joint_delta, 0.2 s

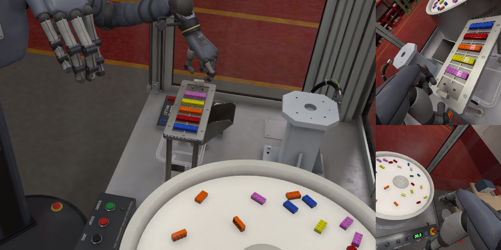R joints 118 10 -80 65 -102 94 -126, 610 -10 1381, 0 0 -100, 100 0 0, 96, tips 15 -12 123, 21 106 124, 4 106 125, -13 107 122, -28 104 102. L joints -28 44 49 115 61 -78 -8, 356 535 996, 0 -1 -100, -100 -8 0, 25, tips 17 -19 106, 16 -75 108, 7 -44 74, -10 -40 66, -21 -39 59. Torso joints 783. Base. Camera 1146 -297 1721, -55 56 -62, 68 73 6

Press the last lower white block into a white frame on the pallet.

L506489487528429494593500t500501501i500499500m500500500r500500500l499500500 B500500500
